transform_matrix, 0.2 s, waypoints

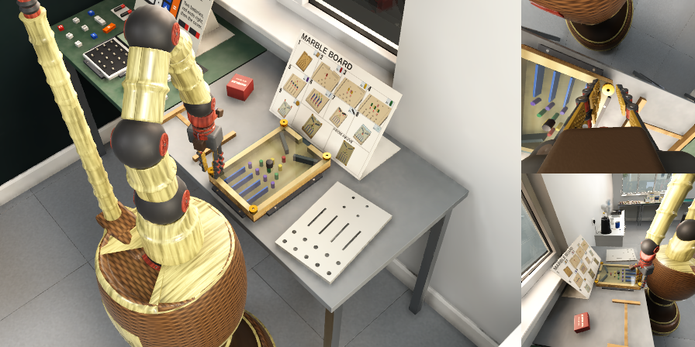R 310 183 65, 1 0 -100, -36 93 0, 33. Camera -386 -840 1499, 42 48 -77, 71 -70 -5
matrix: -0.932 -0.361 0.006 0.310 -0.361 0.932 0.003 0.183 -0.007 0.001 -1.000 0.065; gripper: 0.033

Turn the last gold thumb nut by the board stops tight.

matrix: -0.935 -0.353 0.005 0.310 -0.353 0.936 0.002 0.183 -0.005 0.000 -1.000 0.065; gripper: 0.019
